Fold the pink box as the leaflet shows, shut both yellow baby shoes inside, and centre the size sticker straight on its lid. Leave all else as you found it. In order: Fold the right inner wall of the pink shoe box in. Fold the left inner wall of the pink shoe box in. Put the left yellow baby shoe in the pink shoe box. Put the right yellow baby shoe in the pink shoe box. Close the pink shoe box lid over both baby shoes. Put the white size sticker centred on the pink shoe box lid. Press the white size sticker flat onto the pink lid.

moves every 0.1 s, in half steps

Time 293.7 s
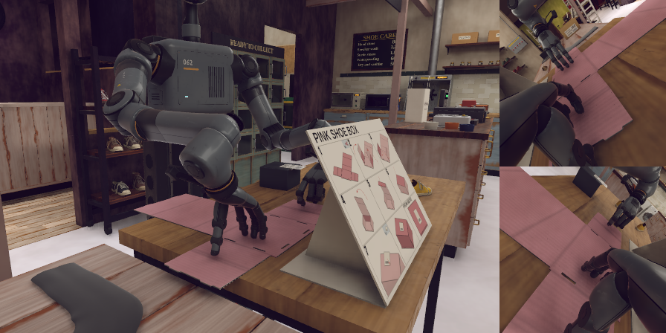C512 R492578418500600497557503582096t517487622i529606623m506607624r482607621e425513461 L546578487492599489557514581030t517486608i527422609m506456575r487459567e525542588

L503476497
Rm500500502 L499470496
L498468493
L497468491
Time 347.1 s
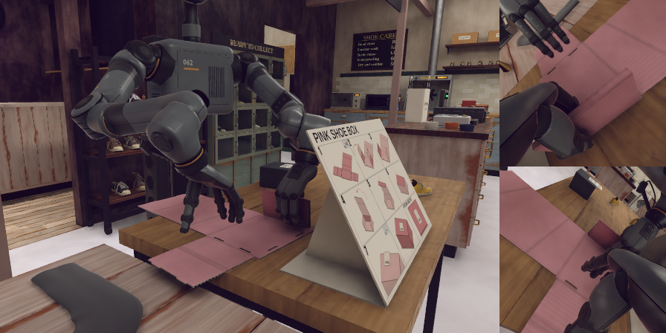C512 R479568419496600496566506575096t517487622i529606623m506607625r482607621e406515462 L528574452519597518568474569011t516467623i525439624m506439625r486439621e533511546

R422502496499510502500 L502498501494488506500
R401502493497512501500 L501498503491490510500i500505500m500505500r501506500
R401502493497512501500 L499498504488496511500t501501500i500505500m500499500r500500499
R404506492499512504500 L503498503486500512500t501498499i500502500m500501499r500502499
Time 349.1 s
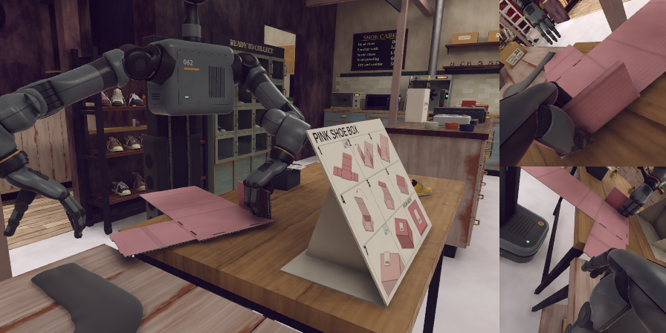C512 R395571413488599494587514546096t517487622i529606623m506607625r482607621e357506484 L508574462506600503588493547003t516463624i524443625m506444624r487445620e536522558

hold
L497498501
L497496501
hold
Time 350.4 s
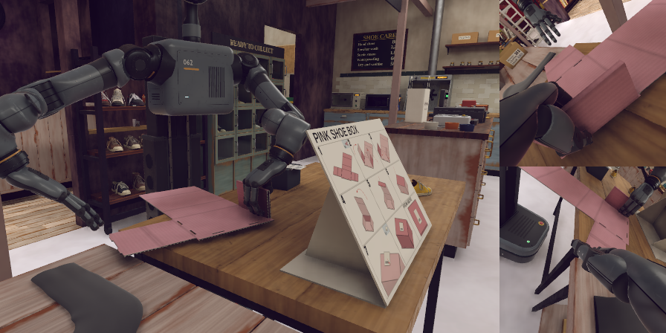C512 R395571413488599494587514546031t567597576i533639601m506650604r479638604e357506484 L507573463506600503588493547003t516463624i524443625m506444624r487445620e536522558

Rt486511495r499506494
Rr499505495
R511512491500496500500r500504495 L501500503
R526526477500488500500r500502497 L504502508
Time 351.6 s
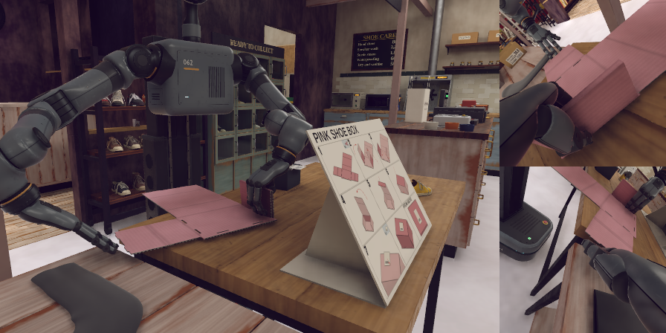C512 R404585407492599494582510556027t559603574i533640601m506653602r478643599e371513475 L509574466506600503588493547003t516463624i524443625m506444624r487445620e538523562

Rr500501498
Rr500501498
hold
hold
L500498500t501483494i499510496m500505498r500501500
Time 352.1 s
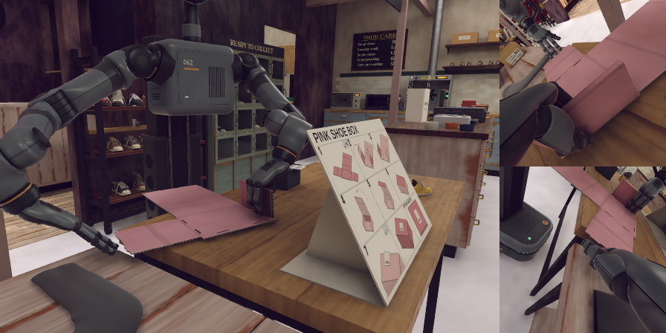C512 R404585407492599494582510556027t559603574i533640601m506653602r478641601e371513475 L509574466506600503588493547003t516463624i524443625m506444624r487445620e538523562

L500496500t500496499i500502499m500501499r500501500
L502494501t500501500i500499500m500499500r500499500
L502494501t500501500i500499500m500499500r500498500
L500488500t500502500i500498500m500498500r500497500
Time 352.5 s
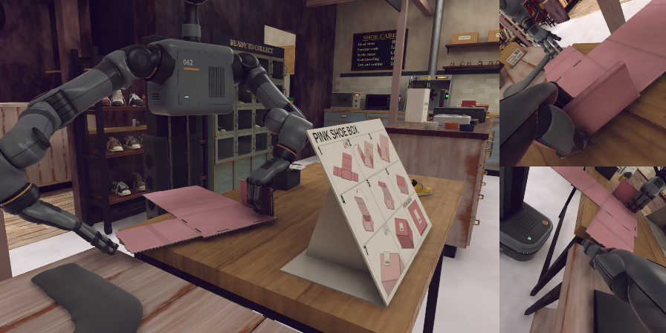C512 R404585407492599494582510556027t558603574i533640601m506653602r478641601e371513475 L510573466506600503588493547006t516465624i525441625m506443625r487444621e538523562

L497478501t500502500i500498500m500497500r500497500
L497452503499492502500t500507500i501493500m500493500r499493500
L493426502499484504500t500512499i501489500m500488500r499491500
L476420496499484504500t500515500i501485500m500486500r499486500
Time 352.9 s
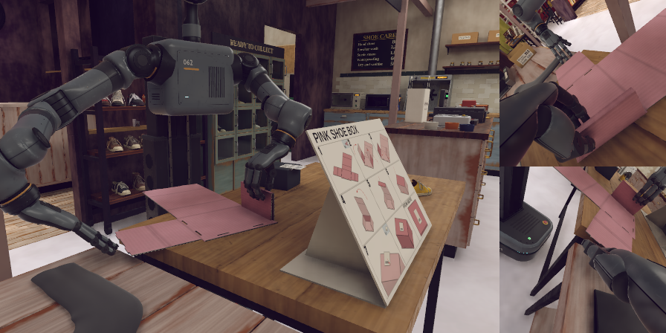C512 R404585407492599494582510556027t559603574i533640601m506653602r478641601e371513475 L508561466504600502584495553024t516474624i525432625m506433625r486436621e540522563

L458432488499488504500t500516500i502483500m500483500r498483501
L430456475499492502500t500517500i502483500m500484500r498480501
L409478462t500518500i502483500m500482500r499484501
L400492457t500518500i502483500m500481500r498483500e470478444
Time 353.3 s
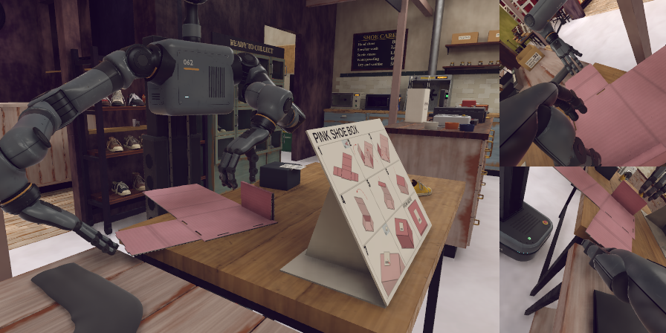C512 R404585407492599494582510556027t559603574i533640601m506653602r478641601e371513475 L492553460503600502582496557066t516495624i527411625m506412625r484414622e536520557

L403500456t501518499i502483499m500481500r499484499e472468443
L408518453t501515498i501486499m500484500r499485499e457478444
L417538452
L431552454r499493500
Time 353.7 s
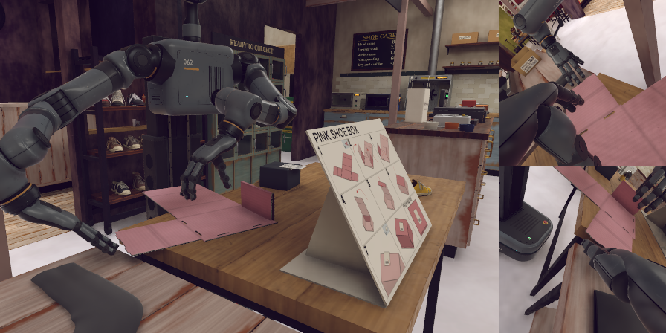C512 R404585407492599494582510556027t559603574i533640601m506653602r478641601e371513475 L473558451503600503582496557096t517512622i529395624m506394625r482397621e527515545

L445560461498500499500r500495500e449488463
L464566476e471482472
L483562488498500499500r500499500e487482481
L496540494e497490491
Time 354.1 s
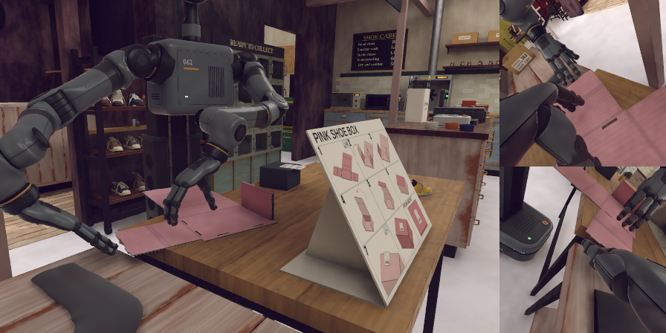C512 R404585407492599494582510556027t559603574i533640601m506653602r478641601e371512475 L466571446504600503582495557096t517513622i529395624m506393625r482393621e519512538

Le501498498
hold
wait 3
L502500501
hold
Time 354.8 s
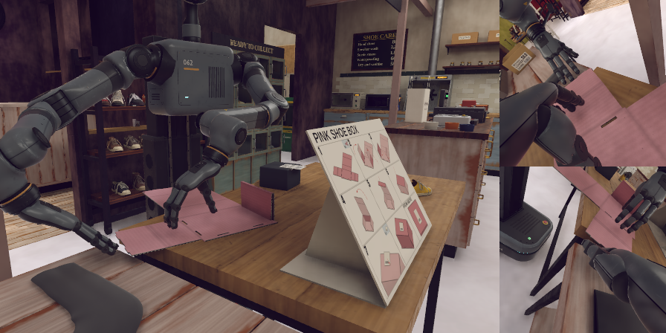C512 R404585407492599494582510556027t559603574i533640601m506653602r478641601e371513475 L466572446504600502582496557096t517513622i529395624m506393625r482393621e519512538

L502500501
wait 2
R503504497500502500500 L498510508500502500500
R508506494 L494518513500504500500e506500502
R509506499500502500500 L494520511e506494500
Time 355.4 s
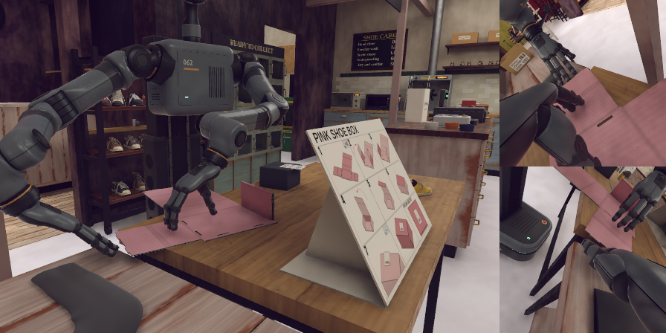C512 R404586407492599494583510556027t559603574i533640601m506653602r478641601e372513475 L465574447504600502583495556096t517513622i529395624m506393625r482393621e520512539

R511504504 L498518506e503494497
R515502511 L499518504e501496498
R522500516501500498500 L499518504e499496496
R523498514504500495500 L499518502
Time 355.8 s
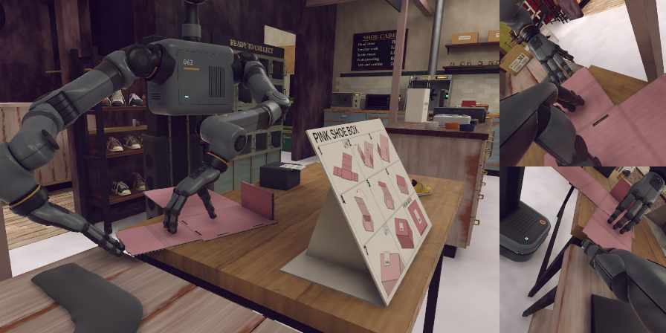C512 R408586409492600494583510555027t559603574i533640601m506653602r478641601e371514476 L465576447503600501583497556096t517513622i529395624m506393624r482393621e521511538

R520498511504500493500m500497503
R518496510508500488500m500501498
R521496513512500483500m500504494 Lm500498501
R527502515512498483500m500507491r500504495
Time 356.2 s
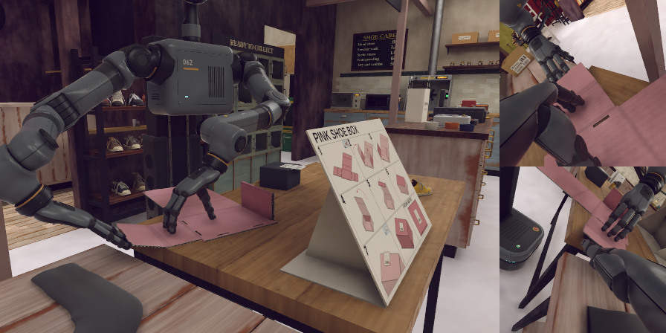C512 R412585411501600500584500555025t558603574i533640601m506650605r478641601e372515476 L465576447502600500583498556096t517513622i529395624m506395624r482393621e521511539

R529510516511498485500m500505494 Lm500496501
R527514515511500485500m500502497
R523514514511500487500m500501498
R520512511507500490500m500501499r500504496 Lm500496501
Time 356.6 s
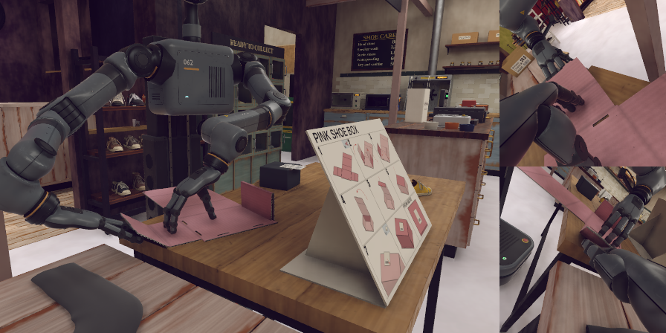C512 R418587415512599508582486555026t558603574i533640601m506652601r478642600e376518476 L465576447502600500583499556096t517513622i529395624m506394624r482393621e521511539

R518510510505500491500
R518508510504500493500m500502498 L501516503
R515506507504500495500 Lm500495500
R510504503m500503497r500499501 Lm500495500
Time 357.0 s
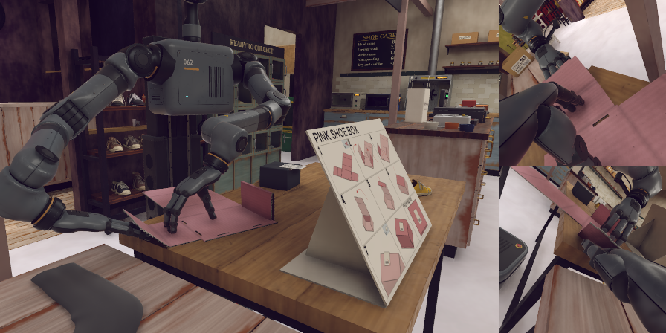C512 R421589417516598510582481554026t558603574i533640601m506651603r478645596e377520476 L465576447502600500583499556096t517513622i529395624m506394625r482393621e521511539

Rm500504496
Rm500505495
Rm500505494 Lm500494500
Rm500505494
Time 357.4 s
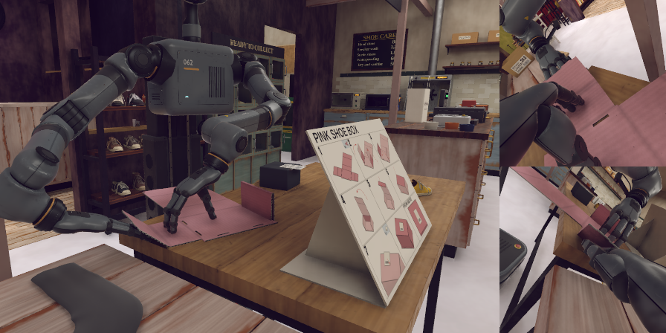C512 R422589418517598511582480554025t558603574i533640600m506651604r478644597e377520476 L465576447502600500583499556096t517513622i529395624m506394625r482393621e521511539

Rm500506492
Rm500505493
Rm500506493 Lm500493500
R506500502m500506492 Lm500493499
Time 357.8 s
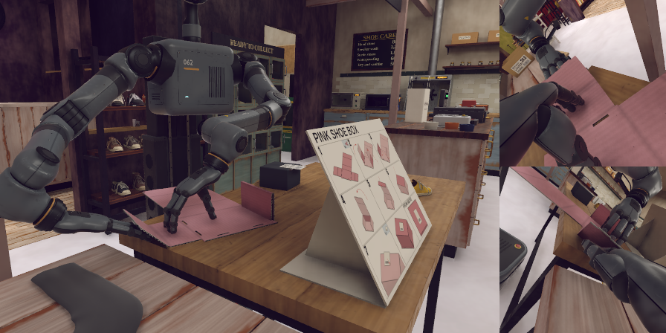C512 R422589418517598511582480554026t558603574i533640600m506651603r478644597e377520476 L465576447502600500583499556096t517513622i529395624m506394625r482393621e521511539

R510500503m500506492
R511500506501498498500 Lm500493499
R510500503m500507492
Rm500507492
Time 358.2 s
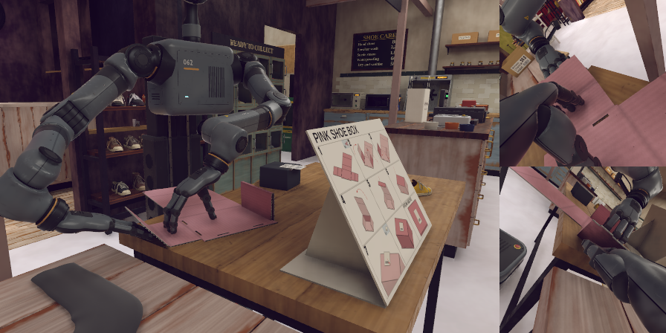C512 R423589419517598511582480554025t558603574i533640600m506650604r478644597e377520477 L465576447502600500583499556096t517513622i529395624m506394624r482393621e521511539

Lm500492500
Rm500509489
hold
Rm500510488
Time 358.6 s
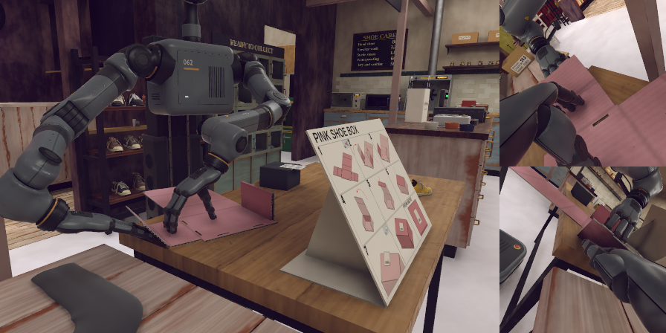C512 R423590419517598511582479554025t558603574i533640600m506650604r478644597e377521477 L465576447502600500583499556096t517513622i529395624m506393625r482393621e521511539

R508494502m500510487
R510490503
R510488503m500509488
R511486506m500510487
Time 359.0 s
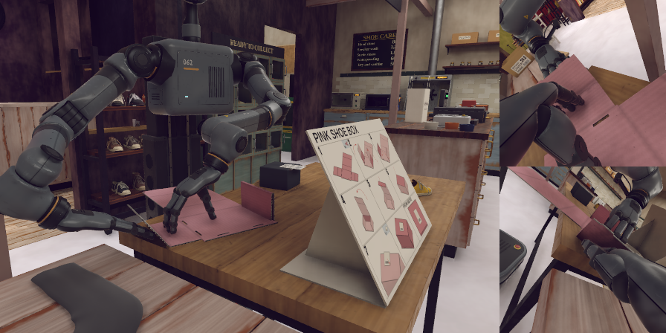C512 R423589419517598511582480554025t558603574i533640600m506649607r478644597e376520477 L465576447502600500583499556096t517513622i529395624m506393625r482393621e521511539

R511484506m500511485e489492501
R511482506m500513482
R511480506i500503496
R508480502m500516479
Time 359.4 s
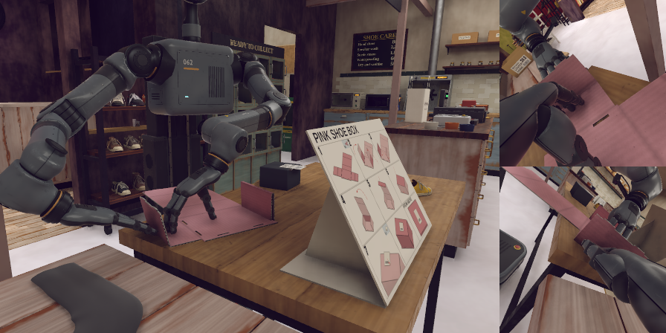C512 R424586420516598510582481554025t558603574i533640600m506649606r478644597e374519478 L465576447502600500583499556096t517513622i529395624m506392625r482393621e521511539

R494484494499498502500m500514480
R476490482495500509500m500509485
R468492475493500510500m500505490 Lm500496499
R464492474493500510500m500503493
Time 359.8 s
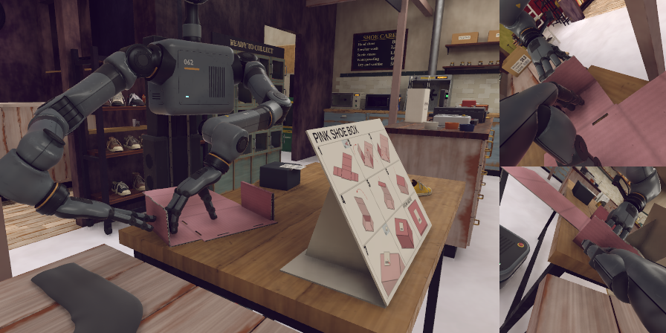C512 R421583417512599507582486555031t558603574i533640600m506662589r478644597e373517477 L465576448502600500583499556096t517513622i529395624m506391624r482393621e521511539

R459484470491500514500 Lm500497500
R457478469491500516500m500501497 L497514501
R473486481m500500498
Rm500495507 Lm500498501
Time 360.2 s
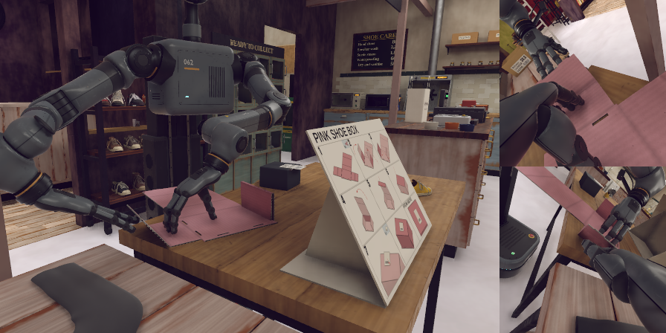C512 R413579412503600502583496555031t558603574i533640600m506661590r478644597e370513476 L465576448502600500583499556096t517513622i529395624m506391624r482393621e521511539

R501502496m500495508
Rm500496506
Lm500498500
L499512502
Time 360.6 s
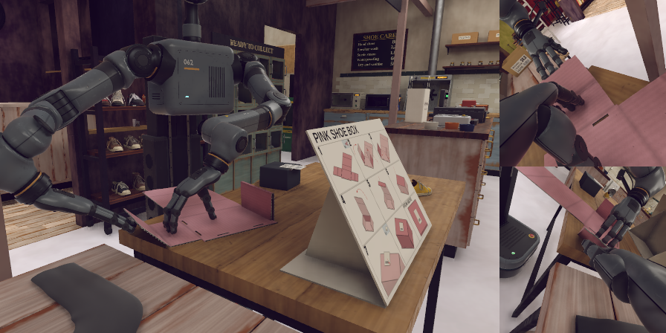C512 R413579412503600502583496555028t558603574i533640600m506655599r478644597e371513476 L465576447502600500583499556096t517513622i529395624m506392624r482393621e521511539

L499500502
L499484502m500499501
L503460503
L510438507m500502500
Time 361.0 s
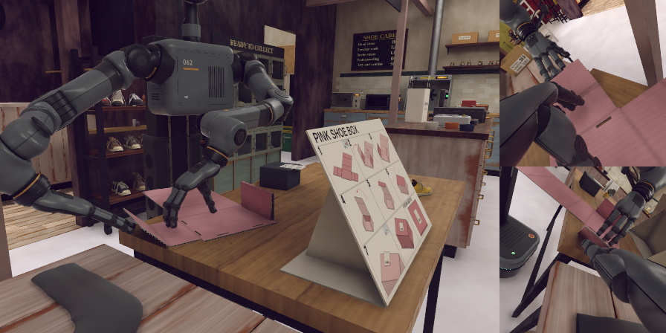C512 R412579411503600502583496555028t558603574i533640600m506655599r478644597e370513476 L466570448504600502583496556096t517513622i529395624m506390625r482393621e523509538

L522424516500502500500m500503500
L536422524
R502500501 L555434537
L571452548e573484547
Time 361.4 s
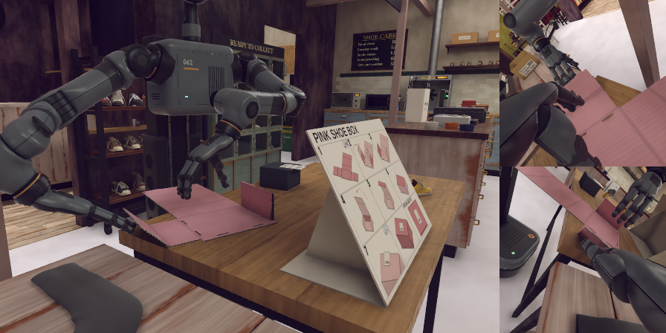C512 R413579411504600502583496555028t558603574i533640600m506655599r478644597e370513476 L475555454504600501583496555096t517513622i529395624m506393625r482393621e534506543

R500500500 L581470556
L586484559
L588494560
L588500560503500499500
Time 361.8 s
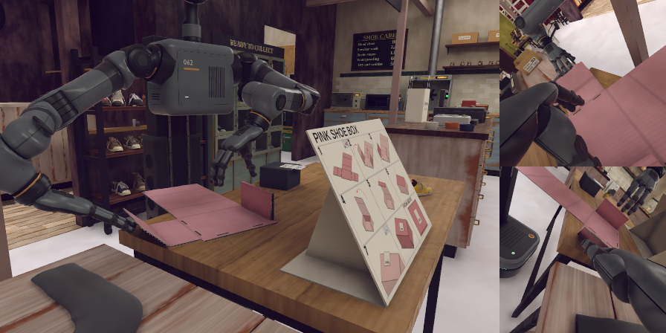C512 R413579411503600502583496555028t558603574i533640600m506655599r478644597e371513476 L493552466504600501583496555096t517513622i529395624m506393625r482393621e549504557

L584506559
L579514555503500499500
R499500502 L560538542
L538566527503500499500
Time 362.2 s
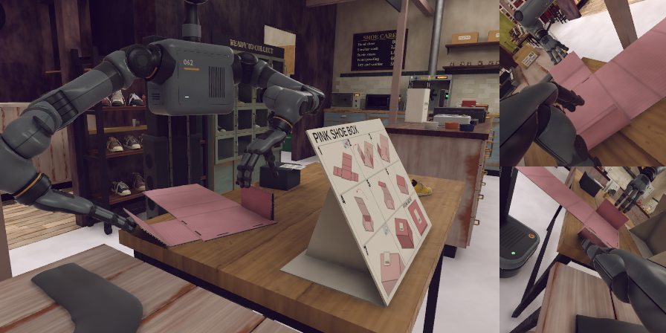C512 R413579412503600502583496555028t558603574i533640600m506655599r478644597e370513476 L507556476504600502583495555096t517513622i529395624m506393625r482393621e556505570

L517590512e492524512
L505594504
L500562500
hold
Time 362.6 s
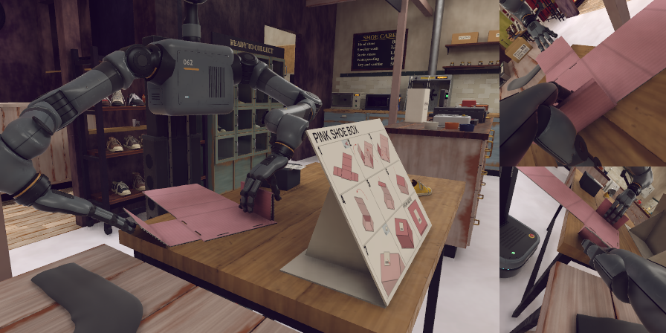C512 R413579411503600502583496555028t558603574i533640600m506655599r478644597e370513476 L509573477505600503583495555096t517513622i529395624m506393625r482393621e554510572

hold
Li500498499
L500500500
R504504501 L500502500
R513516506504500495500 L500510500
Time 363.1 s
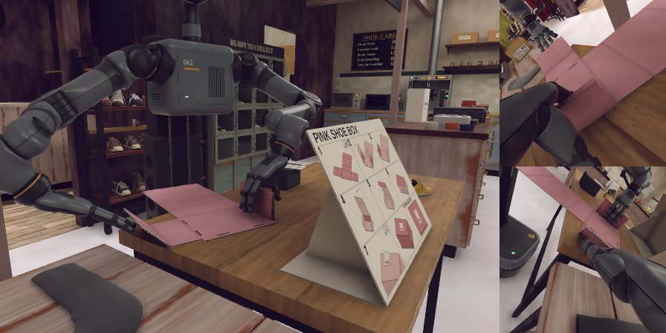C512 R413579412503600502583496555028t558603574i533640600m506655599r478644597e370513476 L509573477505600503583495555096t517513622i529397624m506393625r482393621e554511572

R521526513507500490500 L499518502
R526530517508500488500 L499520502
R530528518507500490500 L499518502
R528516517504500493500 L501516503
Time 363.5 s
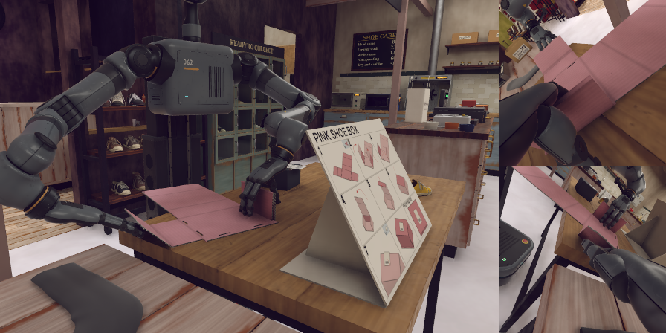C512 R418585415511599507582487555028t558603574i533640600m506655599r478644597e374517476 L509575477504600502583496555096t517513622i529397625m506394624r482393621e553512572

R524500516m500499501 L501516503503498499500m500499500
R517476512497500503500m500499501
R514458509495500509500m500499500 Li500495499
R514450509494500511500 Li501495498m500498501
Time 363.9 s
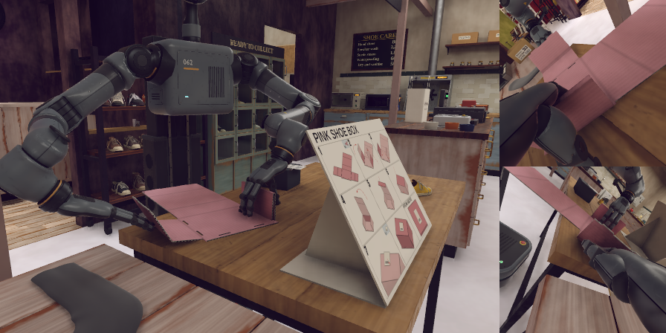C512 R422581418509599506583489555026t558603574i533640600m506652603r478644597e371517478 L509576477503600501583497556096t517513622i529396624m506394624r482393621e553512573

R518448510493500510500m500501498
R521450513493498510500m500501498e474474502 Li500499500
R524452516494498511500m500501499 L502512501i500501501
R527456519494500511500
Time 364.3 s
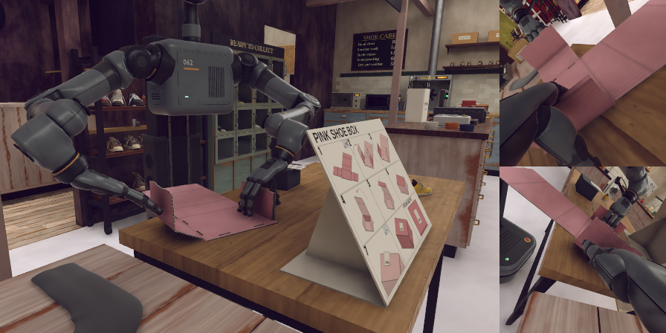C512 R426570421501600500583499556025t558603574i533640600m506649604r478644597e366512479 L509576477503600501583497556096t517513622i529392623m506394624r482393621e553512573

R533460521493500510500m500503498
R537466522496500507500m500503497 Lm500497502
R538474525498500506500m500504496
R537484522m500505494
